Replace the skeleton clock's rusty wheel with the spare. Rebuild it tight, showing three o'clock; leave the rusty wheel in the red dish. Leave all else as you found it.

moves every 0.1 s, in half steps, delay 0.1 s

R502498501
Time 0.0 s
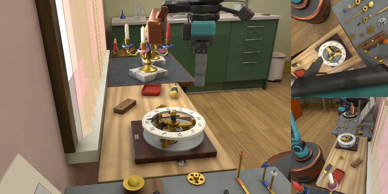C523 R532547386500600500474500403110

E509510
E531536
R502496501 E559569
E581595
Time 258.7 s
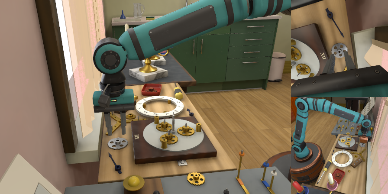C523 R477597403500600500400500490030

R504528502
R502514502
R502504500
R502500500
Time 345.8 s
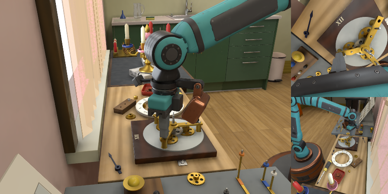C523 R511590389500600500559500581000

R501510502500636500500
R501510501500636500500
R502510501500634500500
R502510501500634500500
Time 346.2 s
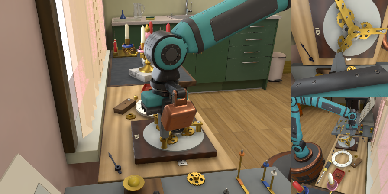C523 R511590389500600500598500521000

R502510502500634502500
R502510502500634502500
R501510502501634502500
R501510502500634500500
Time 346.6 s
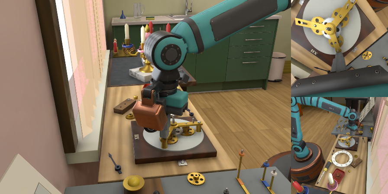C523 R511590389500600500576500435000

R501510502500636500500
R502510501500636500500
R501510503501636503500
R501510502501634502500
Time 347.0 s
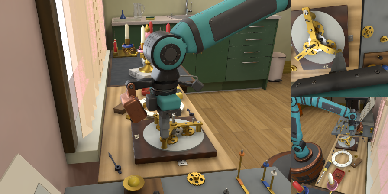C523 R511590389501600500504500400000

R500510502502634502500
R500510502500634500500
R501510502500634500500
R501510502500634500500
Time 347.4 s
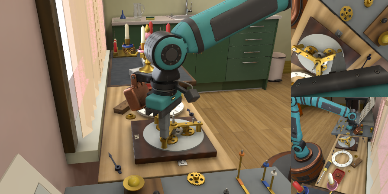C523 R511590389500600500430500429000

R501510501501636499500
R501510503502636501500
R501510503502634501500
R502510502500634500500
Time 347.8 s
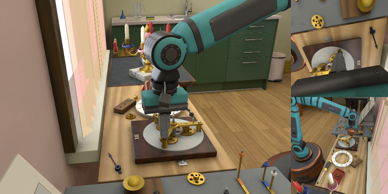C523 R511590389500600500400500504000

R502510502500634500500
R500510502500636500500
R501510502500628500500
R501510502500590500500
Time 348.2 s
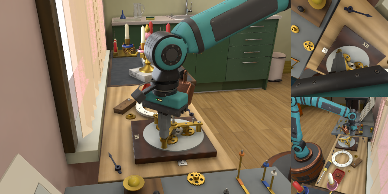C523 R511590389500600500434500575000

hold
hold
hold
hold
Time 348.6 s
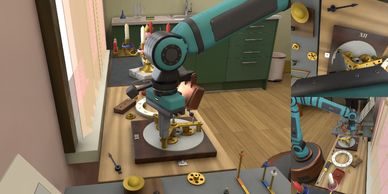C523 R511590389500600500449500586000

R501500503
R502492501500494500500
R502490501500456500500
R503490502500412500500
R503492502500380500500
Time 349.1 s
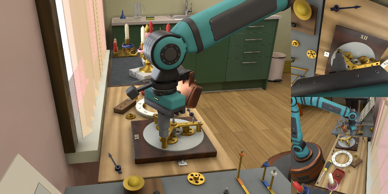C523 R511589389500600500431500572000

R501496501500370500500
R501496502500368500500
R503498501500368500500
R502496502500368500500
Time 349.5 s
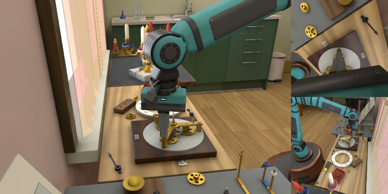C523 R511589389501600500400501499000

R502498500500368500500
R502496500500368500500
R502498501497368501500
R503496502497368500500
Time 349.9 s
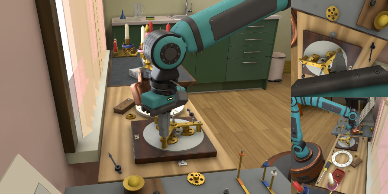C523 R511589389501600501425501433000

R503498503499368501500
R503498501500368500500
R503498501500368500500
R502496500500368500500
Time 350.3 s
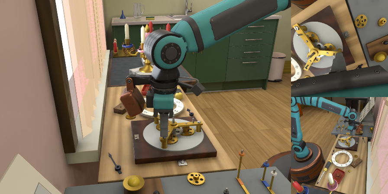C523 R511589389500600500498500400000

R502496502500368500500
R502496501500368500500
R502498501498368499500
R502498501498368499500
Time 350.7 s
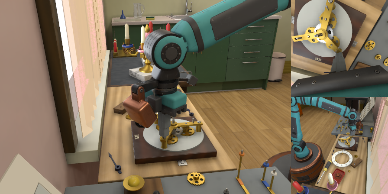C523 R511589389500600501579500439000

R501498502500368500500
R503498501500368500500
R502498501500368500500
R502498502500368498500
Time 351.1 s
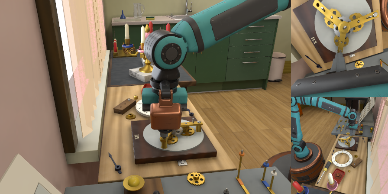C523 R511589389500600501599500516000

R502496502500368500500
R502496501498368499500
R502496501498368499500
R501498501500368500500
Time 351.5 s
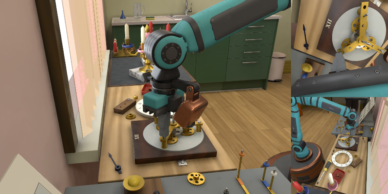C523 R511589389500600500555500583000

R503500501500376500500
R503506501500414500500
R502512502500466500500
R502512502500534500500
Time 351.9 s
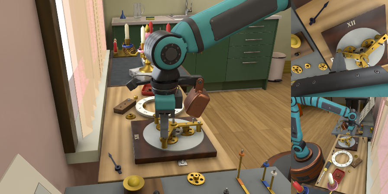C523 R511590389500600500502500600000

R502510500502588500500
R502510500502622500500
R502510501500632500500
R501510502498634501500
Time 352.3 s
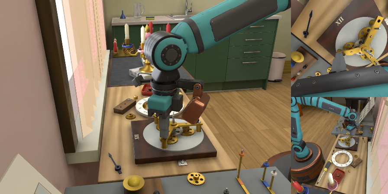C523 R511590389500600501559499581000

R501510502498636501500
R501510501500636500500
R502510501500636500500
R500510500500634500500
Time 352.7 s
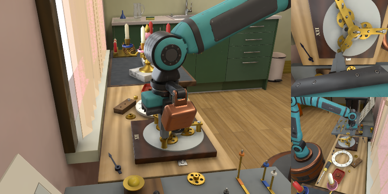C523 R511590389500600500599499511000

R500510502500634502500
R500510502500634502500
R501510502501634502500
R501510502501634502500
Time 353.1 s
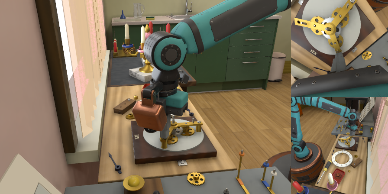C523 R511590389500600500576500435000

R501510502501636502500
R500510503502636501500
R501510503500634500500
R501510502500634500500
